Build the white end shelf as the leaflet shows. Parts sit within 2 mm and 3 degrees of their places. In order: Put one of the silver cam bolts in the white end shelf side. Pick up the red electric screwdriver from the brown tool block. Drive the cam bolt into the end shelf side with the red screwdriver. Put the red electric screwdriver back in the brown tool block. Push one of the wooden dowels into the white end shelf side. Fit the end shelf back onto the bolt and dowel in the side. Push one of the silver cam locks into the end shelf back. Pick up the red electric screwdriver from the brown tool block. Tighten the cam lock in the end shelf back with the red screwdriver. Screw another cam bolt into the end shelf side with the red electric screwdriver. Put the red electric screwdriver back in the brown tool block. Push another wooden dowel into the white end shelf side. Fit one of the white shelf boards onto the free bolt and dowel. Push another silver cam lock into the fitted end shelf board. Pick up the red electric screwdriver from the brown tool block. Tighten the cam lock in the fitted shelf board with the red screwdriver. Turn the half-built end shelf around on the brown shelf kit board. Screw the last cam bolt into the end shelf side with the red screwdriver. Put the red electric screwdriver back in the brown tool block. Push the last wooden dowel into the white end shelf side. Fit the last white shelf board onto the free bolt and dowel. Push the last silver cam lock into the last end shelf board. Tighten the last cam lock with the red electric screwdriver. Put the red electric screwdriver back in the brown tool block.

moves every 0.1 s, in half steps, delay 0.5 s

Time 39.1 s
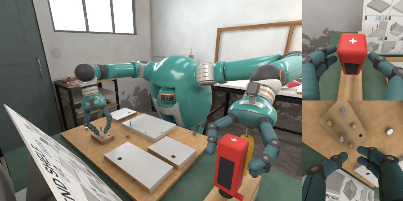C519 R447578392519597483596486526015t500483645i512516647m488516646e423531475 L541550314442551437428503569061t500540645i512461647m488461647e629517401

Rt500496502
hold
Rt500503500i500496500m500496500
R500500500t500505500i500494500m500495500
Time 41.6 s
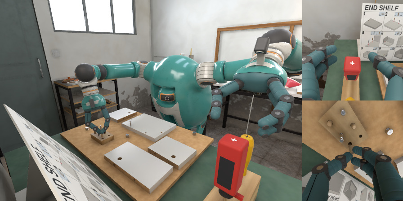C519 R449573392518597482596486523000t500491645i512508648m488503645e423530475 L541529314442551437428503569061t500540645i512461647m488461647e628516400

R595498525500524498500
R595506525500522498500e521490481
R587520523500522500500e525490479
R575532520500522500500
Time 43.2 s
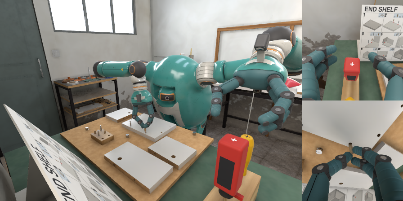C519 R490577403510597476598486483000t500491645i512508647m488503645e431526468 L541529314442551437428503569061t500540645i512461647m488461647e628516400

R500508500
R500508500
hold
hold
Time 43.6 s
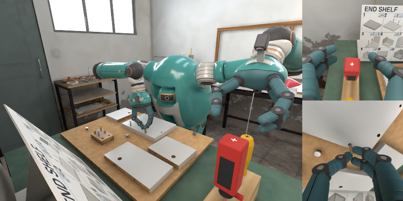C519 R490578403514597478597482483000t500491645i512508647m488503645e430528469 L541529314442551437428503569061t500540645i512461647m488461647e628516400

Rt500503499i500494497
Rt500501500i500498499
Rt500499500i500501500m500501500
R500500500t500498500i500502500m500503500
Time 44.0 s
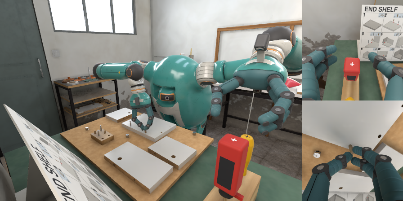C519 R490579403514597478597482483000t500491645i512508647m488503645e430528469 L541529314442551437428503569061t500540645i512461647m488461647e628516400

Rt500496500i500503500m500504500
Rt500495500i500504500m500505500
Rt500493500i500507499m500509501
Rt500495500i500505499m500508501
Rm500506501
Ri500501500m500503501
Rm500502501
hold
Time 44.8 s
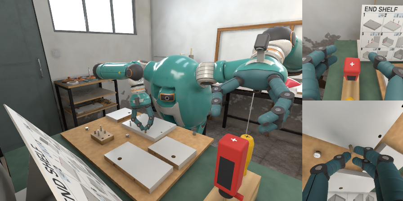C519 R490579403514597478597482483006t500487646i512512648m488508645e430528469 L541529314442551437428503569061t500540645i512461647m488461647e628516400

Rm500501500
hold
hold
R500484500502500500500
R504470500504500500500
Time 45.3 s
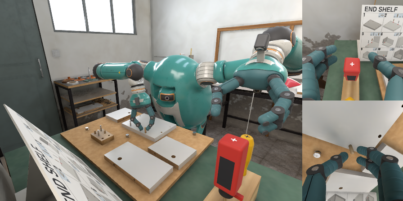C519 R490579403514597478597482483016t500483646i512516647m488516647e430528469 L541529314442551437428503569061t500540645i512461647m488461647e628516400

R510476499512498499500
R516490501522498499500
R518498501524498499500
R518500499520498499500
R510508499512500499500
R504516502
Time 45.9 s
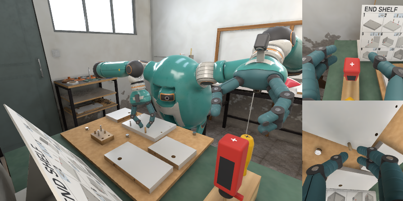C519 R491575403514597482597483482016t500483646i512516647m488516647e432526467 L541529314442551437428503569061t500540645i512461647m488461647e628516400

R500518502502500500500
R500516500
R500520500
R502522500
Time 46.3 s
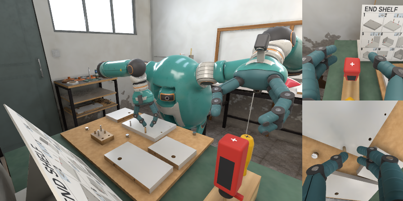C519 R494576403515599497597484481016t500483646i512516647m488516647e438526463 L541529314442551437428503569061t500540645i512461647m488461647e628516400

R502524500
R504526500
R504524500t500497502
R504522500t500496503
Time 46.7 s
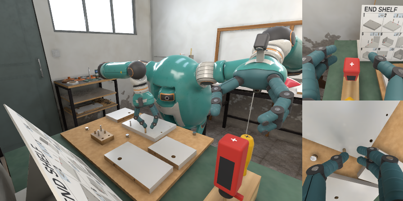C519 R494577403515599497597485481015t500484645i512516647m488516647e439527462 L541529314442551437428503569061t500540645i512461647m488461647e628516400

Rt500495503
Rt500495504
R504520500t500494504 L498498498502498500500t500504500i500496500m500496500
R504508500t500493504 L492486502508490502500t500513500i500487500m500487500
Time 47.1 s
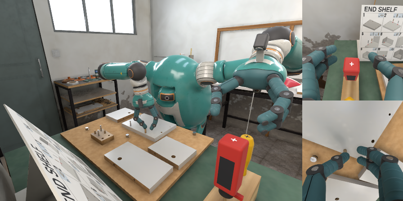C519 R494578403514599497597485481013t500486644i512516647m488516647e439528462 L541529314442551437428503569061t500540645i512461647m488461647e628516400

R502496500e498490502 L483474511516480501500t500520500i500480500m500480500
R500484500500500500500t500493503e500482502 L465472528524470501500t500525500i500475500m500475500
R494470502 L446480543530460502500t500516501i500481500m500481500
R488458509t500501499 L433494554532456502500t500510500i500489499m500489499
R481454515t500504498 L427510560534456502500t500506499
R471452526t500504498 L423522562536456502500
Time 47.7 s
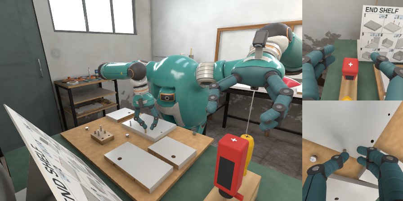C519 R494578403515599498597485481016t500483646i512516647m488516647e439527462 L539526315446555436423498563084t500551646i512450647m488450647e626515398

R462452532 L421530562536454502500t500502500m500499500e404454467
R464460530 L421538564534456502500e403456475
R473474523 L423540564534458502500
R487488513 L425546562534458502500
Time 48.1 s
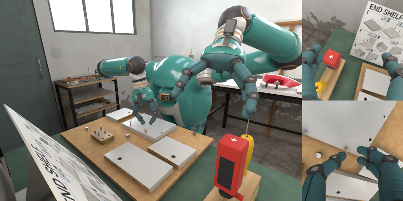C519 R492570405514599497597485481019t500480647i512516647m488516647e437522464 L526525326465569436408486535121t500569646i512431647m488431647e612507390

L427550560532460502500
L429556558532460502500
L431558556532460502500e410496495
R500500500 L431562554530462502500
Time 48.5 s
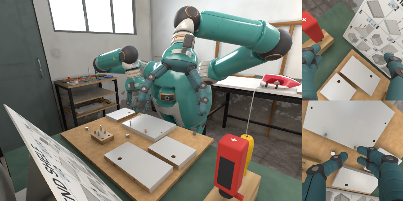C519 R485561412515599497597485481017t500482646i512516647m488516647e431519470 L508534341485585449402479495124t500571646i512431646m488430647e591498384

L435566552530462502500
L440576547530462502500
L446580543528464503500
L454584537526466503500
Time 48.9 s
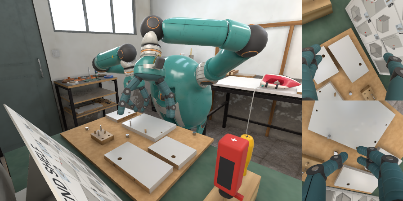C519 R484561411515599497597485481017t500482646i512516647m488516647e430518470 L493545354496594467409483462123t500571646i512431646m488430647e571496382

L463584528524470503500
L477572515518478503500
L488554507512486501500e488522497
L496528502506492502500
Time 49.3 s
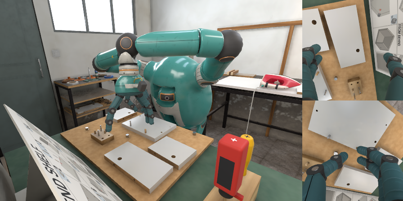C519 R484561412515599497597485481017t500482646i512516647m488516647e430518470 L482560363501599485422492438123t500571646i512431646m488430647e555502381

hold
hold
hold
L502518498500502500500
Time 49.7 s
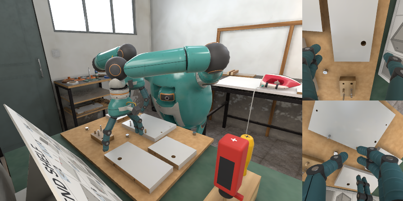C519 R484561411515599497597485481017t500482646i512516647m488516647e430518470 L476576368501600500434501424123t500571646i512431646m488430647e548509379

L502536498
L502544498
L502540500
L500536500
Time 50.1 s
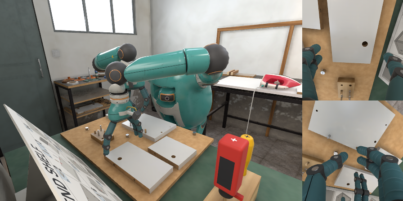C519 R484561412515599497597485481017t500482646i512516647m488516647e430519470 L476576368501600500435500424123t500571646i512431646m488430647e548509379

L500532500
L500518500
hold
hold
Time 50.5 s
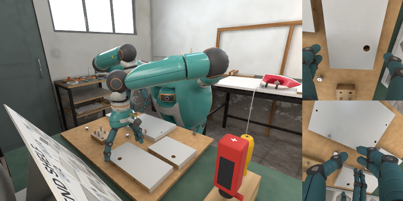C519 R484561412515599497597485481017t500482646i512516647m488516647e430519470 L476585368501600500434501425123t500571646i512431646m488430647e548513378

L500500500t500495500i500505500m500504500
Lt500488500i500512500m500512500
Lt500489500m500512500
Lt500494501i500505501m500505501
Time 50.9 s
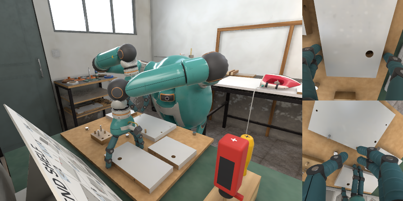C519 R484561412515599497597485481017t500482646i512516647m488516647e430519470 L476589368501600500434500425123t500571646i512431646m488430647e548515378

Lt500482503i500513503m500511503
Lt500467502i500524503m500523503
Lt500464500i500527502m500526502
Lt500463498i500530500m500529500
hold
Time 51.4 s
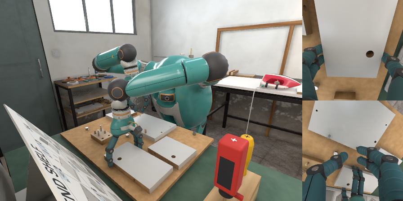C519 R484561412515599497597485481017t500482646i512516647m488516647e430519470 L476589368501600500434500425107t500563646i512439646m488439647e548515378

Li500531500
hold
R500500500498502500500t500496500i500504500m500504500 Lt500464498i500529500m500527500
R498496500496510496500t500490500i500510500m500510500 Lt500466499i500528501m500526501
R492492502492518492500t500491500 L500498500t500467499i500527501m500525501
R486482505487528487500 L500480500t500468500i500526501m500524501
R480474507485538483500e456494546 L498460500502500500500t500469500i500525501
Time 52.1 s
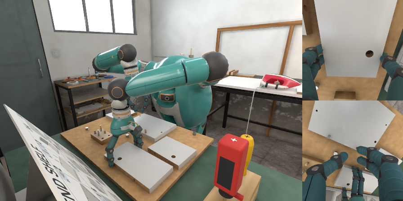C519 R484561412515599497597485481017t500482646i512516647m488516647e430519470 L476588368501600500434500425104t500561646i512440647m488440647e548515378

R476466509483542481500 L494446504508492498500t500470500i500524501m500523501
R472462509483542481500 L493442510514482495500t500471500
R470462508483542481500 L485438521524472493500m500522501
R470460508481544481500 L476438531532464492500i500523501
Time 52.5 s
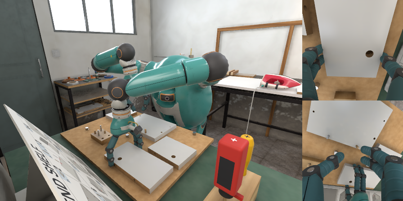C519 R483559412519598489593479470034t500473646i512525647m488525647e426519474 L477587368501600500434501425104t500561646i512440647m488440647e548515378

R472460509481542481500 L470442540536460490500t500472501
R472460509483542479500 L468444544536458490500
R474460509483544479500 L468448546536458490500t500473501i500522501m500521502
R474464507483544481500e481486551 L470450546536458490500
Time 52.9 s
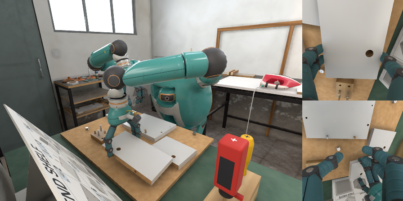C519 R477550413526591467572459444036t500473646i512526647m488526647e416518486 L474574371503599514447514416104t500561646i512440647m488440647e545511380

R478466507483542483500 L470454546536458490500i500521501m500520502
R482472505485538483500 L470456546536460490500
R488482505487530487500 L474464541536460490500
R492490502491520490500 L478468535534462492500
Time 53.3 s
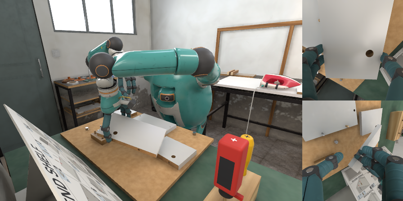C519 R472542414525582449548443433036t500473646i512526647m488526647e410517498 L468563380501593538473536411104t500561646i512440647m488440647e537512383

R498496500496510494500 L485478523528470495500
R500500500498504498500 L493488512520478495500
hold
L500498502
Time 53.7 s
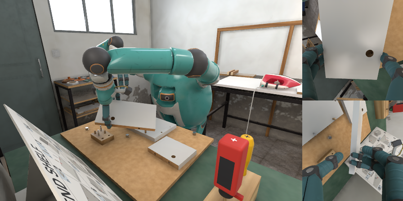C519 R467536415518572433520431431036t500473646i512526647m488526647e407515506 L460553391490578562506562422104t500561646i512440647m488440647e535513384

L500498500502500500500
hold
L500500500500500498500
hold
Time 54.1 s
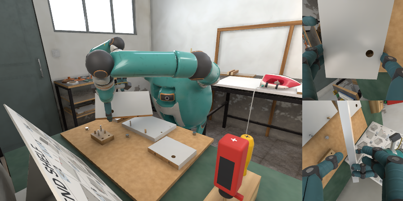C519 R467535415517571431516429431036t500473646i512526647m488526647e407515507 L459551394483571568517570431104t500561646i512440647m488440647e537514382

R500500500
R502508494500496504500
R501516490498492508500
R503524484499490510500
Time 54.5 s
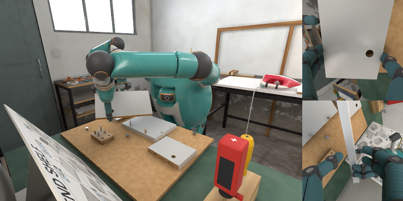C519 R467535415517571431517429431036t500473646i512526647m488526647e407515507 L459551394483571569517571432104t500561646i512440647m488440647e537515382

R505528480499492510500
R507530476500494506500
R507528474500498502500
R507526476
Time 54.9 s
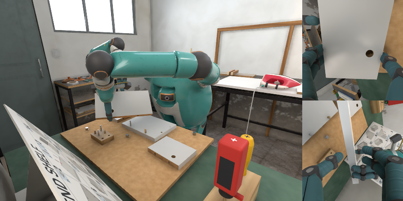C519 R467537414516571431521430432036t500473646i512526647m488526647e407516506 L459551394483571568517571431104t500561646i512440647m488440647e537515382

R505520480
R503512490
hold
R500502500
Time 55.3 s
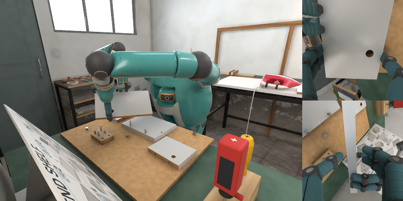C519 R468543409516572432527431433036t500473646i512526647m488526647e408519501 L459551394483571568517570431104t500561646i512440647m488440647e537515382

hold
R500500500t500505500i500495500m500496500
Rt500513500i500488500m500488500
Rt500513500i500488500m500488500
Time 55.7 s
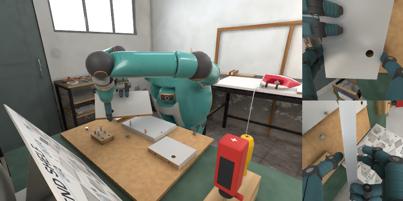C519 R469546406516571432527430433036t500473646i512526647m488526647e409520499 L458551394483571568517571431104t500561646i512440647m488440647e537515382

Rt500506500i500495500m500495500
Rt500508497i500494498m500495498
Rt500518491i500487494m500488495
Rt500526485i500480490m500481491
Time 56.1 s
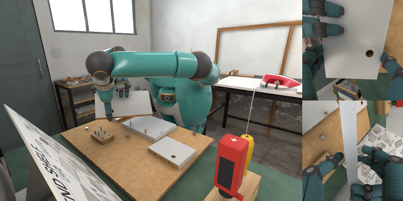C519 R469546406516571432527430433027t500478646i512522647m488522647e409520499 L458551394483571568517571431104t500561646i512440647m488440647e537515382

Rt500526485i500480490m500481491 Lm500521502
Rt500527484i500478490m500480490
Ri500478490m500479490
hold
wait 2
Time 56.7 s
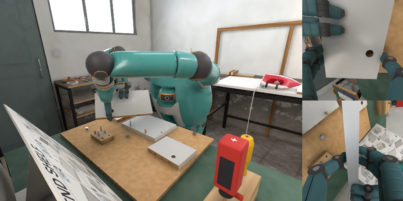C519 R469546406516571432527430433012t500486644i512515646m488514645e409520499 L459551394483571569518571432104t500561646i512440647m488440647e537515382

R500498502
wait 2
Lt500486501i500511501m500511501
Lt500501500i500501500m500500501
Lt500502500i500499500m500499500
Lt500503500i500498500m500498500
Lt500503500i500497500m500497500
Lt500506500i500494500m500494500
hold
Lt500502500i500498500
hold
